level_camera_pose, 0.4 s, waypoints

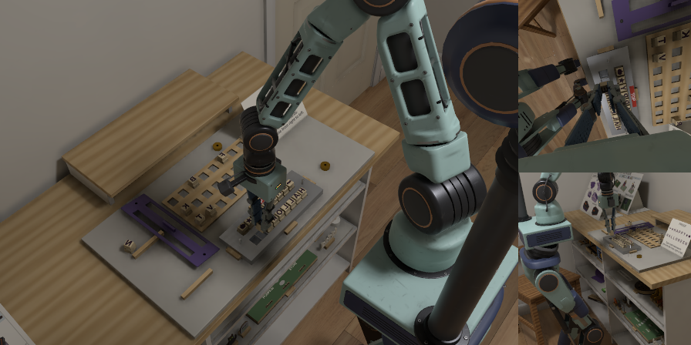R -15 998 728, 0 100 0, -76 0 65, 15. Base. Camera 1095, -1 76 66, 100 2 0
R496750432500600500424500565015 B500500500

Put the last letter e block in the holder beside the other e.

R496756433500600500424500565008
